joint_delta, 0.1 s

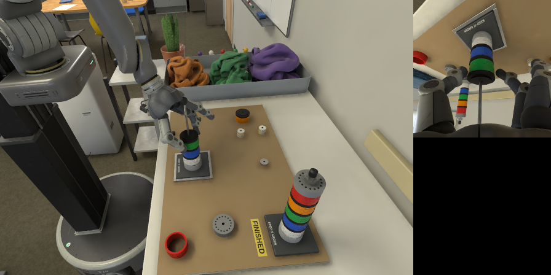R joints 38 28 14 139 34 -21 -110, 494 -217 145, 43 -26 -87, 53 85 1, 63, tips 0 -45 176, 30 108 170, 0 41 178, -30 107 171. Torso joints 843. Base. Camera 520 -766 626, 4 75 -67, 99 -10 -5

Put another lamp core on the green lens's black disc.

R503495503508497498504502t500499500i500513491m500501500r500514490 B500500500
